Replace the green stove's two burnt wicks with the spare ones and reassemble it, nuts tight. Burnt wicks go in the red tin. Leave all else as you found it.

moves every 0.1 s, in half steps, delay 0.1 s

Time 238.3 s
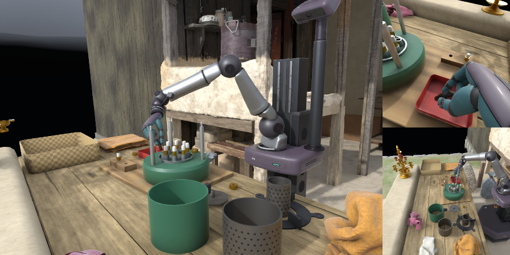C511 R466564520534587463426500433002t515535625i515560626m506544565r490541558l478541552e543488538

R497534501
R497524501
Rt501508498r500501499l500501500
hold
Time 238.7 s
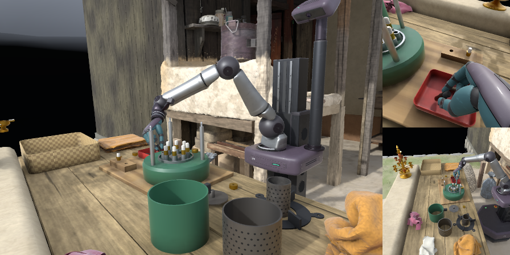C511 R466569520534587463426500433002t515535625i515560626m506544565r490541558l478541552e541489538

hold
Rt501506498i501494498
R498500499t500502499i500498499
Rt500499500i500501500
R496498500t500497500i500503500
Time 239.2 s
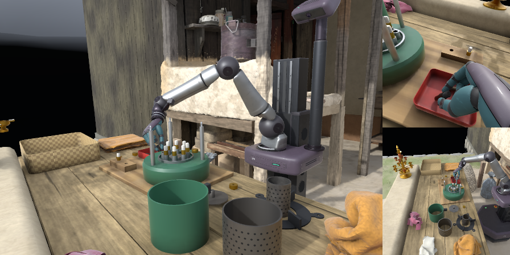C511 R466569520534587463426500433004t515534625i515561626m506544565r490542557l478542552e541489538

R494484499500502500500t500495500i499505500
R489470495502504501500t500493500i499507500m500499503r500500503l501498503
R472460480511510505500t500495500i499504500m500499505r500500504l500499503
R452464466518518508500i500501500m500500505r500499503l501498505
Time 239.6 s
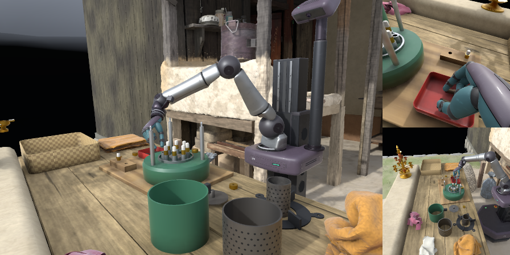C511 R464565519532588464424501435013t515527625i515567626m506543568r490542560l478540554e543488537

R434470456525524514500m500501504r500500502l501499504
R428480451526528515500m500501503r500500502l501499503
R426486450526528515500r500500502l500500502e518508442
R424492449526528515500m500500502r500500502
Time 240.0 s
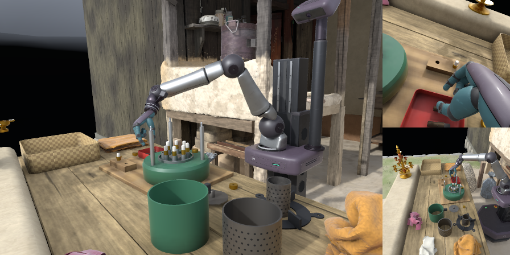C511 R452560511520594474415504448014t515527625i515567626m506544572r490542563l479539558e546488529

R425496447528528515500m500500502r500500502l500500501
R425500447528528515500
R425502447527528517500m500500501r500499501
R426506450525528516500r500499501
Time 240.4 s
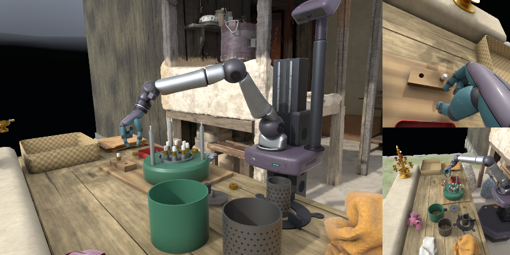C511 R439560503508599488407503464014t515527625i515567626m506544574r490541565l478539559e544494518

R435510454522524515500
R449516463519518511500r500499501
R469514477512512508500
hold
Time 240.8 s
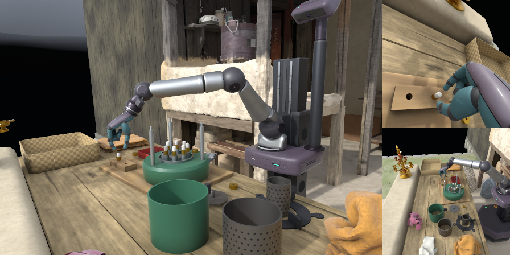C511 R429561497501600499403500475014t515527625i515567626m506544574r490540566l478539559e541503509

R495504497
hold
hold
R497514501
R498524504
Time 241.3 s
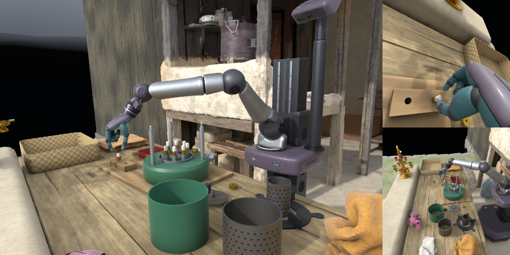C511 R429562496500600500403500476014t515527625i515567626m506544574r490540566l478539559e541503508

R499534502
R497536501
R498536499e504506486
R497532501
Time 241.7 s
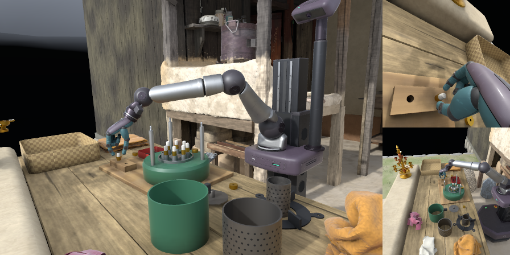C511 R429567497500600500403500476014t515527625i515567626m506544574r490540566l478539559e541504508

R497522501
hold
hold
hold
